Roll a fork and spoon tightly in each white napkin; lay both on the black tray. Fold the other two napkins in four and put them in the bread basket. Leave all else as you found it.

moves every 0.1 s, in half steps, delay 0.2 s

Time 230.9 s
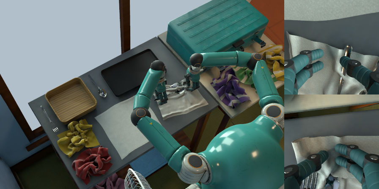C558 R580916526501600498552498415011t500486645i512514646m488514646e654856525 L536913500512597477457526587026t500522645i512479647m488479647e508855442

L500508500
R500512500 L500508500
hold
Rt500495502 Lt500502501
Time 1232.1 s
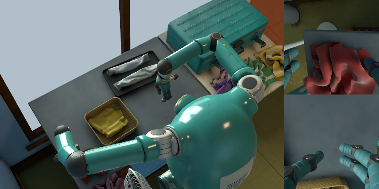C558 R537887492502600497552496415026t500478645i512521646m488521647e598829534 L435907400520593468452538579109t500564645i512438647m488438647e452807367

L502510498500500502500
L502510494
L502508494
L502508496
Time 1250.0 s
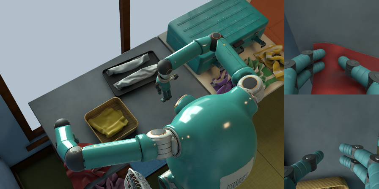C558 R537887492502600497552496415026t500478645i512521646m488521647e598830534 L419916430496600500595504532020t500519645i512482646m488481646e448815375

Lt500497501i500505500m500504500
Lt500496501i500506500m500504501
L498504498t500496500i500505500m500504500
Lt500496500i500505500m500505500
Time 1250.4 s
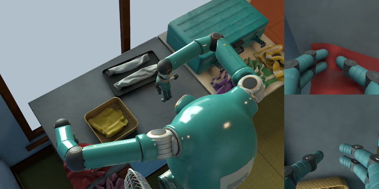C558 R537887492502600497552496415026t500478645i512521646m488521647e598829534 L419916430496600500595504532012t500515645i512486647m488486646e448815375

Lt500496501i500506500m500506500
Lt500496501
Lt500496501i500506500m500505500
L500506498t500495500i500506500m500506500
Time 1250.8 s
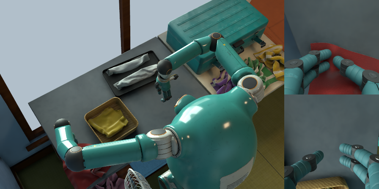C558 R537887492502600497552496415026t500478645i512521646m488521647e598830534 L418916430496600500595504532002t500510645i512492647m488491647e448815375

Lt500498499i500506499m500506499
Lt500498499i500503499m500504499
Lt500488495i500510496m500509496
L500504498t500480489i500515492m500514492
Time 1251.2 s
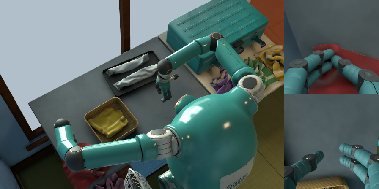C558 R537887492502600497552496415026t500478645i512521646m488521647e598829534 L418916430496600500595504532000t500508646i512496648m488495647e448815375

Lt500474484i500520488m500519489
L500504500i500518489
Lt500479487
L502504500
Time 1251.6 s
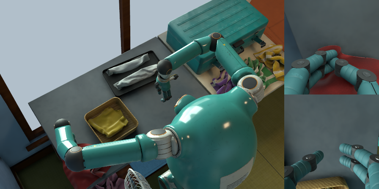C558 R537887492502600497552496415026t500478645i512521646m488521647e598830534 L418917429496600499595504532000t500501643i512502645m488500645e448815375

hold
hold
L500506500
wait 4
L502504500
hold
hold
hold
L502494500
L502486500498502500500
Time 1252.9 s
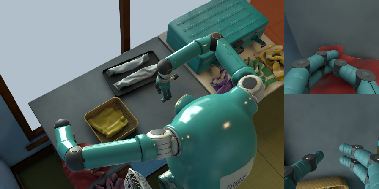C558 R537887492502600497552496415026t500478645i512521646m488521647e598830534 L418917429496600499595504532000t500499643i512503644m488500645e448815375

L502478500
L502478500
L502478500
L504480500500500498500
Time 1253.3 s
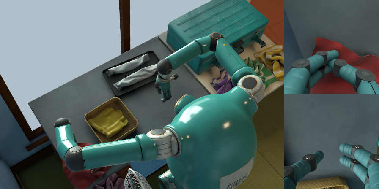C558 R537887492502600497552496415026t500478645i512521646m488521647e598829534 L419915429496600498595504531000t500499643i512503644m488500645e448814374

L502486500t500502501i500496501m500498501
Li500495501
Lt500502501
Lt500499499i500499500m500502499
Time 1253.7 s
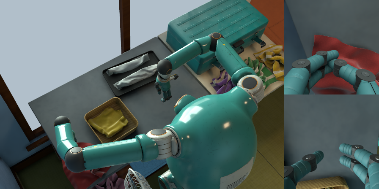C558 R537887492502600497552496415026t500478645i512521646m488521647e598829534 L419910429497600499595504531000t500500643i512503644m488499645e449812373

Lt500500499i500499500m500502499
Lt500504501i500496501m500499500
hold
Lt500504501
hold
L498502500500502500500t500507501i500492502m500496501
L496502500500504500500t500517502i500483503m500487502
L496502502500506500500t500525502i500475503m500479501
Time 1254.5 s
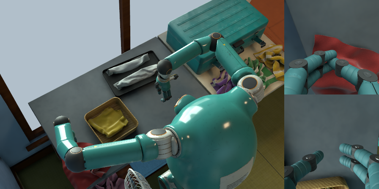C558 R537887492502600497552496415026t500478645i512521646m488521647e598829534 L419910429497600499595504531000t500502642i512500644m488497646e449812373

L496502502500506500500t500526502i500475503m500479501
L494502502500508500500t500514501i500484501m500487500
L494502500500508502500i500493500
L494504500500508502500t500500501i500498500
